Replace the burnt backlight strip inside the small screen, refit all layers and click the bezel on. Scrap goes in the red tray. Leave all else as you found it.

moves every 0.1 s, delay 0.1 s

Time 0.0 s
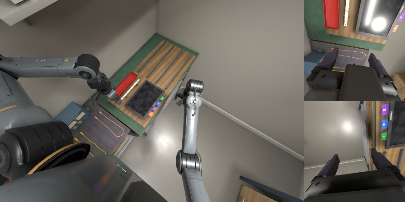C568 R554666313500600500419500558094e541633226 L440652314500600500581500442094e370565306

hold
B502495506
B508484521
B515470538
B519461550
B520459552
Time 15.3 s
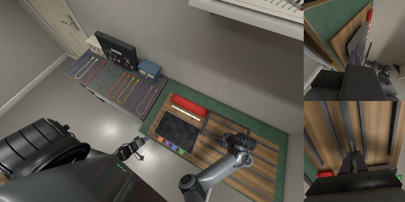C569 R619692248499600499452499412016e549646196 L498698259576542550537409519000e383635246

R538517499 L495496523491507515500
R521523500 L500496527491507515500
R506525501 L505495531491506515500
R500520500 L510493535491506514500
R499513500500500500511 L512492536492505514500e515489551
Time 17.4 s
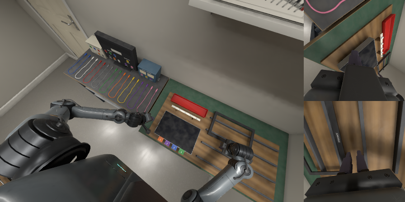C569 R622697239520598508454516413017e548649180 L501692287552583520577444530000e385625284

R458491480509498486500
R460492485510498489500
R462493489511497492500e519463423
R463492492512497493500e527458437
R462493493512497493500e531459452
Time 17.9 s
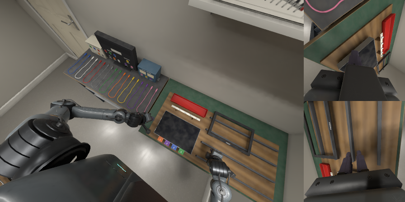C569 R600692230540588526464542417017e547638134 L502692287552583520577444530000e385625284

R462493492512497494500e512472469
R459493493514498494500e486486479
R454495495516499493500e470493484
R452497498516499492500e468496489
R452500502516499493500e470498493
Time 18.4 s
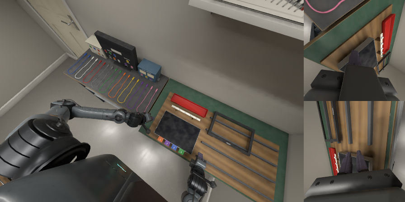C569 R576688227548572550474566429017e548625116 L501691287552583520577444530000e385625284

R452503505517499494500
R451504507518499494500
R450504508518499495500
R450504508518499495500
R451505509517499494500
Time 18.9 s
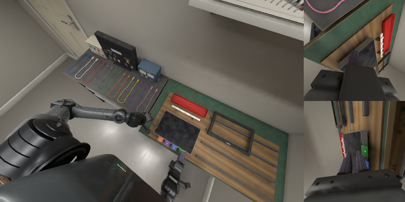C569 R552690229553550569482586451017e531625115 L501692287552583521577444530000e385625284

R452507510517498495500
R454510514518497495500
R456514518517496494500e468515530
R460517522516496495500
R466519523514496496500
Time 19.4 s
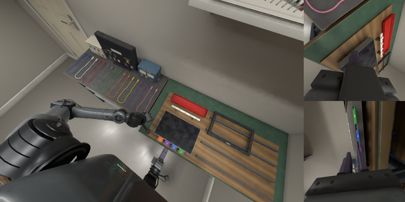C569 R525695235553519582493598481017e513632126 L502692287552583521577444530000e385625284

R475516520511496496500
R482513514508496497500
R490508507
R497503502
R500501500
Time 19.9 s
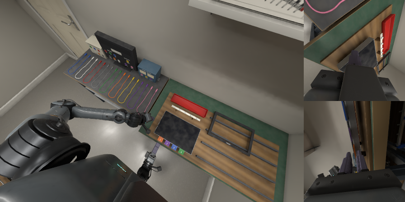C569 R512703244549500587499600500017e503638143 L501692287552583521577444530000e385625284

hold
hold
R503500505500500499500
R507500511
R508500514
R507500513 L500500500
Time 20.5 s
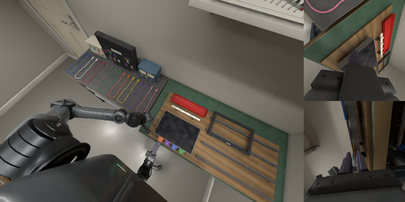C569 R513703246549500587500600500017e504639145 L501692287552583520577444530000e385625284

R507500512
R507500511
R505500507
R501500503
hold
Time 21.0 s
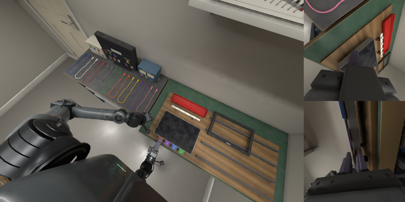C569 R517703253549500587500600500017e506641148 L502692287552583521577444530000e385625284

R500500500500500500482
hold
hold
hold
hold
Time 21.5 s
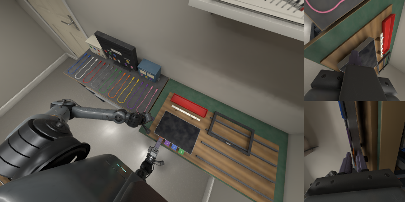C569 R517703253549500587500600500014e506641148 L501692287552583521577444530000e385625284

hold
hold
hold
R499493500
R499486499
R501477499
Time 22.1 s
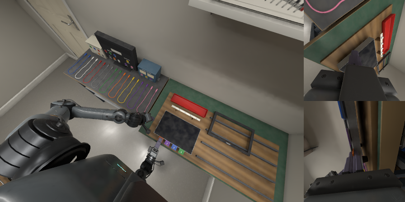C569 R517703253549500587500600500002e506641147 L501692287552583521577444530000e385625284

R505471497
R519476488
R535484479
R544491473
R545496473
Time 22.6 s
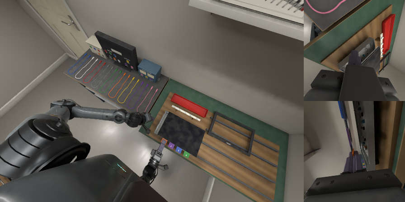C569 R525692248548503587497600498002e515638134 L501692287552583521577444530000e385625284

R544499473
R544499473
R545498472
R545499472
R545499472
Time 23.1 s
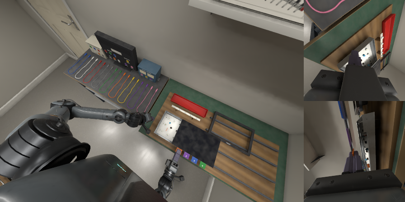C569 R547691234548503588497600498002e530632122 L501692287552583520577444530000e385625284

R544499472
R544498472
R545498472
R545499472
R545499473
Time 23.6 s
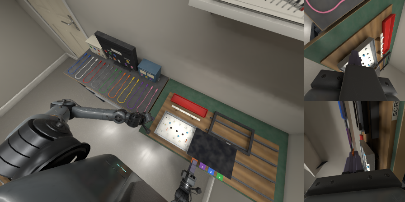C569 R574692217548503588497600498002e542624115 L501692287552583520577444530000e385625284

R544502473
R541506474
R528517483
R514527492
R504527499
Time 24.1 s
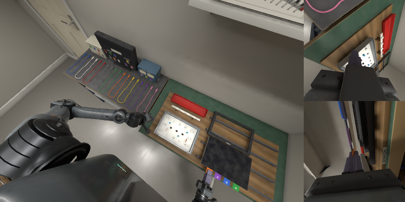C569 R596696204548502588498600499002e548623114 L502692287552583520577444530000e385625284

R501519500
R501512500
R500508500
R500505501
hold
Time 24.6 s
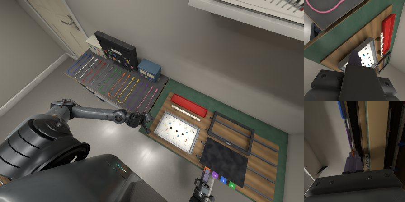C569 R597707203548501588500600499002e544631122 L501692287552583521577444530000e385625284

hold
hold
R500500500500500500514
hold
hold
hold
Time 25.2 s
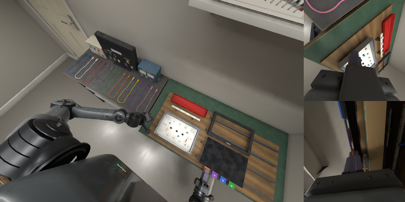C569 R597707203549500587500600500006e543632123 L501692287552583521577444530000e385625284

hold
hold
R497500494
R491500485
R484498484496500502509
R476493493491500505500
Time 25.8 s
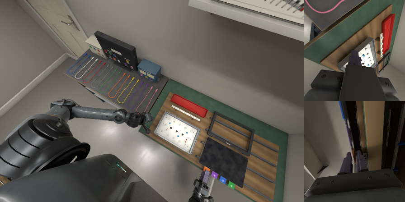C569 R595707200549500587500600500016e542631122 L502692287552583521577444530000e385625284

R473488503487501507500
R472487510484501509500
R472487516484500509500
R473486520484500510500
R475485525484500511500
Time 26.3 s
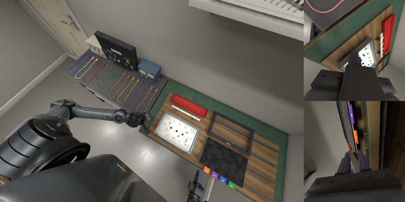C569 R581702202548528583487596475025e549615108 L502692287552583520577444530000e385625284

R478485530485500511500
R480485536486500512500 L504500497
R481486540486500513500 L512501492500498500500
R482488542486500512500 L522502486500495500500
R481491543485500511500 L530503481500493500500
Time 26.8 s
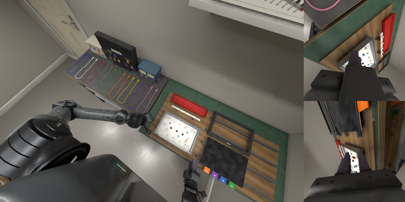C569 R569694218539557572469582452025e556612108 L503692286552583521577444530000e387628282

R479495544484499511500 L533506479500492500500e536525490
R478498545484498511500 L531512480500493500500e539521495
R477500545483497510500 L523517486500495500500
R476502544483497509500 L511519493500497500500
R475503544483498509500 L502515498
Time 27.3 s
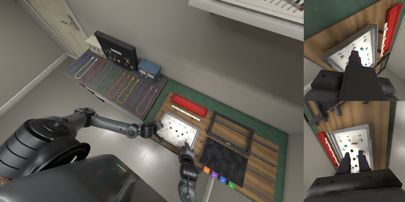C569 R556691244522584549456554428025e550635129 L520697276549583527572444540000e405640277

R475504544483498509500 L500507500
R476504544483498508500
R476506542482499508500
R478508541483500507500
R479510540484500507500
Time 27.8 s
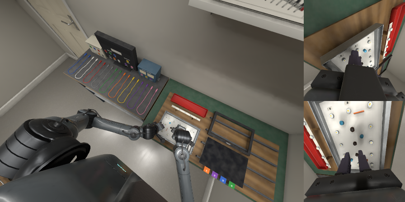C569 R543693268507598519453520414025e541650168 L521701275549583528572444541000e407641276

R483513530487500505500
R491518516493500503500
R497517504
R500509499
hold
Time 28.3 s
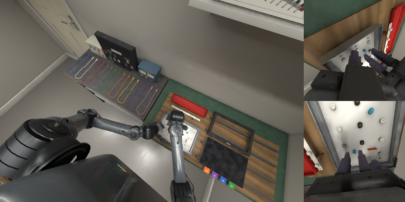C569 R535701282500600500452500412025e534649191 L520701275549583528572444541000e407641276

hold
hold
R500505500499501500500 L500506500
R501511500 L500511500501501499500
R501512500 L500512500
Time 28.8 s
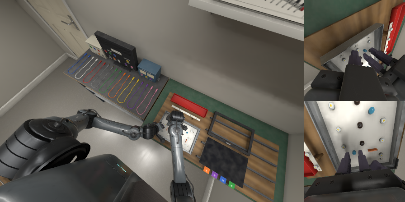C569 R535702282500600500452500412025e534649191 L521701275549583528572444541000e407641276

R500511500 L500510500500500500500
R500506500
L500502500
hold
R500500500500500499475
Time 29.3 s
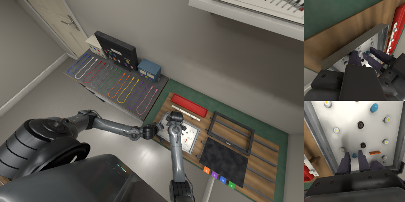C569 R536707282500600500451500413025e534649192 L521706275550582528572443540000e407641275

hold
hold
hold
hold
hold
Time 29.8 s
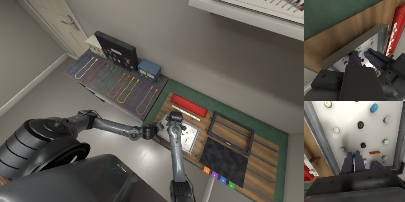C569 R536707282501600500451500413011e534649192 L521706275550582528572443540000e407641275

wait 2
R501499500 L500504500
R501497500 L500505500
R501495500
R500493500 L500505500
R500493500
R501491500
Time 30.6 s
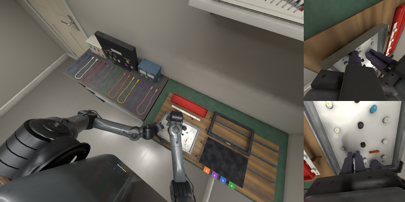C569 R536705282500600500451500413011e534649191 L521706275550582528572443540000e407641275

R502485499 L500504500
R506480497 L500503500
R520484491 L500500500
R535491485 L500497500
R544496481 L500492500e500498505
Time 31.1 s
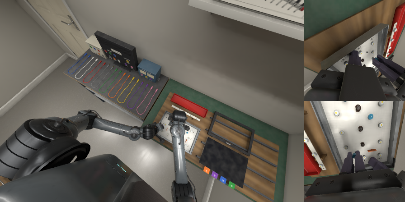C569 R540697280501600500451500413011e536649190 L521706275549582528572443540000e407641275

R548498481500500500500 L500489500
R548500481 L500488501
R548500480e507500492 L500489500
R548501480 L500494500
R549500480 L502498499
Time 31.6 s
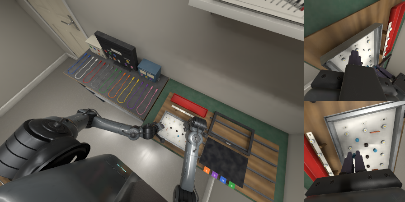C569 R566696270500600500451500413011e538650184 L520700275549582528572443540000e406640276

R548500480 L509500495
R547502481 L517500490
R541514483 L526499486
R531525487 L530500483e533509496
R517531493 L524503486
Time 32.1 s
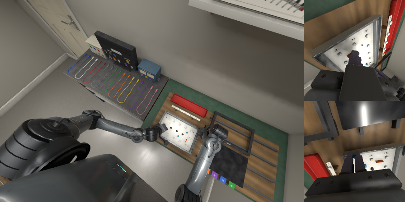C569 R589697260500600500451500413011e541650185 L526700272549582528572443540000e414643275

R505530499 L516505491
R499524500 L507504495
R499516500500500500514
R500508500
hold
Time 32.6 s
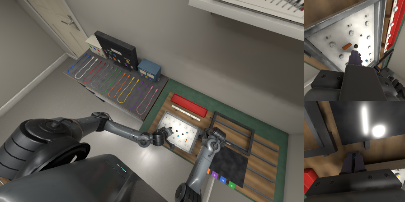C569 R596712258500600500451500413011e541649186 L536701267549582528572443540000e423645273

hold
L500500500
R499500500
hold
hold
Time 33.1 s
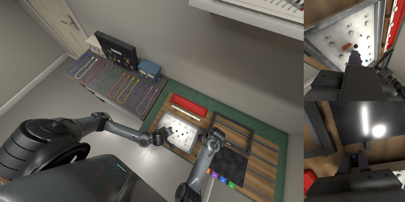C569 R596713258500600500451500413025e541649186 L535701267549582528572443540000e423645273

hold
R500490500
R500479500
R498468500
R491463500
R475472500
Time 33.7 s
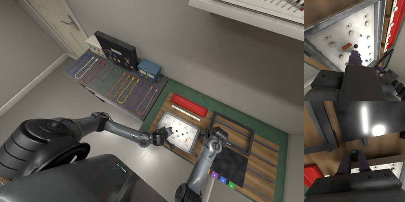C569 R595704258500600500451500413025e541649185 L536701267549582528572443540000e423645273

R460485500
R452495499
R450499499e492501478
R450500499
R451501499
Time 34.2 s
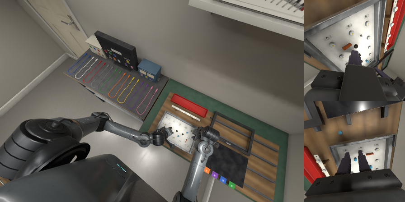C569 R574696257500600500451500413025e537650176 L535701267549582528572443540000e423645273

R453502500
R459504500
R473510500
R487516500
R496511500
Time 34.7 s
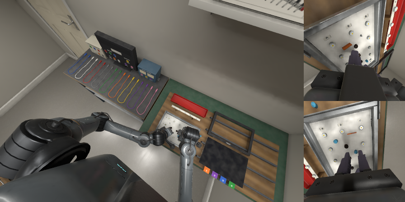C569 R551698257500600500451500413025e535650168 L535701267549582528572443540000e423645273

hold
R501500500
hold
R500501500 L500501500
R500506501 L500506500
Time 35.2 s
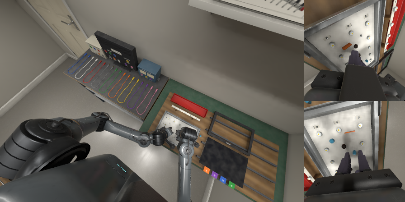C569 R550701257500600500451500413025e534650168 L536701267549582528572443540000e423645273

R500511501 L499511500
R500512500 L499511500
R500511500 L500509500
R500507500501500500500
L500502500
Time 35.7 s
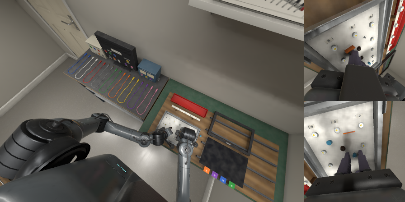C569 R551706257500600500451500413025e533650168 L535706267549582528572443540000e423646271

hold
R500500500500500500475
hold
hold
hold
hold
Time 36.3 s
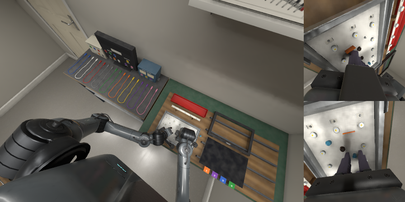C569 R550707257500600500451500413018e533650168 L535706267549582528572443540000e423646271

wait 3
R501498501 L500504500
R501497501 L500505500
R501494501
R500492501
R500492500
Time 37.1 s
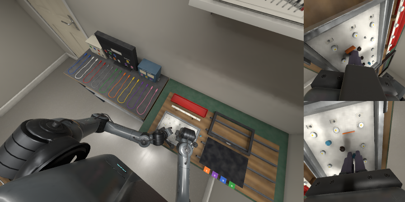C569 R550706257500600500451500413011e533650168 L535706267550582528572443540000e423646271

R500491499
R502486498 L500504500
R505481496 L500503500
R517484487 L500500500
R529490478 L500497500
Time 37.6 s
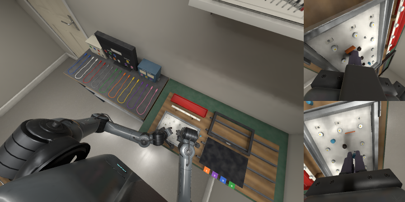C569 R551699256500600501451501413011e534650167 L535706267550582528572443540000e423646271

R537495472 L500492500
R540499470e493498489 L500488500e500498506
R541500470 L500488501e501498507
R540502471 L500489501
R533515475 L500494500
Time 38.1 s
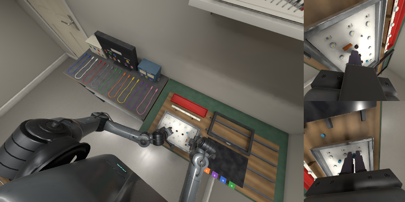C569 R571696242499600501451500413011e529649162 L535701267549582528572443540000e423645273

R524528481 L501498500
R513531491 L510500504
R505529498 L520500508
R502522500 L530500511
R500515500500500500514 L534500513
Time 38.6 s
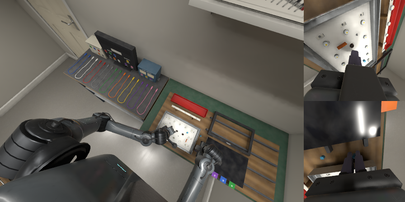C569 R582709234500600500451500413011e525649164 L540700269549582528572443540000e426646272

R499508500 L529502511e524501494
L519505508e517500498
L508504504
L502502501
L500500500
